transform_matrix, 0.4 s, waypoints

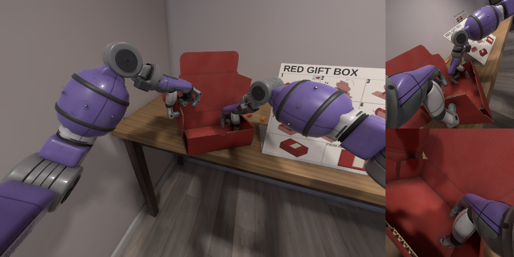R 704 -89 17, 0 0 -100, 83 56 0, 34, tips 15 13 124, 15 81 125, 6 43 74, -10 40 66. L 615 68 136, 16 -18 -97, -61 75 -24, 30, tips 16 -16 107, 16 -79 108, 6 -44 74, -10 -40 66. Base. Head 6 34. Camera 214 8 350, 82 8 -56, 10 -100 0
right matrix: -0.555 0.832 0.001 0.704 0.832 0.555 0.003 -0.089 0.002 0.003 -1.000 0.017; gripper: 0.034; thumb: 0.015 0.013 0.124; index: 0.015 0.081 0.125; middle: 0.006 0.043 0.074; ring: -0.010 0.040 0.066
left matrix: -0.774 -0.613 0.157 0.615 -0.633 0.752 -0.185 0.068 -0.005 -0.243 -0.970 0.136; gripper: 0.030; thumb: 0.016 -0.016 0.107; index: 0.016 -0.079 0.108; middle: 0.006 -0.044 0.074; ring: -0.010 -0.040 0.066
base: 0.000 0.000 0.000
head: 0.099 0.600

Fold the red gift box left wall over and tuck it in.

right matrix: -0.552 0.834 0.003 0.703 0.834 0.552 0.001 -0.090 0.000 0.003 -1.000 0.008; gripper: 0.035; thumb: 0.018 0.012 0.124; index: 0.015 0.080 0.125
left matrix: -0.771 -0.583 0.255 0.591 -0.636 0.707 -0.307 0.136 -0.001 -0.400 -0.917 0.122; thumb: 0.016 -0.015 0.107; index: 0.015 -0.078 0.107
